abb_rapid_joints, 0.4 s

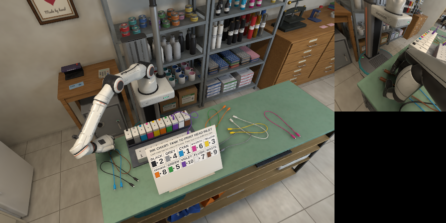R joints 46 64 55 -45 126 163, 411 -433 884, -28 -12 -95, -38 93 0, 11, tips 24 44 154, 24 91 156, 9 61 105, -14 57 94, -31 55 84. Torso joints 584. Base. Camera 1248 -220 1960, -66 20 -73, 36 93 -7
MoveAbsJ [46.4,64.3,54.7,-45.4,126.3,162.9], vmax, fine, tool0;
g_MoveTo 10.9;
Set_thumb [24.4,44.1,154.1];
Set_index [24.5,91.1,156.3];
Set_middle [8.8,61.4,105.2];
Set_ring [-13.9,56.9,93.7];
Set_little [-30.5,55.3,84.4];
Set_torso [584.4];
Set_base [0.0,0.0,0.0];

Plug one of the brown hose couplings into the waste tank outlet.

MoveAbsJ [48.6,66.4,54.2,-41.7,122.6,166.7], vmax, fine, tool0;
g_MoveTo 5.6;
Set_thumb [24.9,45.8,153.6];
Set_index [25.5,86.2,155.2];
Set_middle [8.7,61.5,103.9];
Set_ring [-13.9,57.4,92.2];
Set_little [-29.9,55.9,82.9];
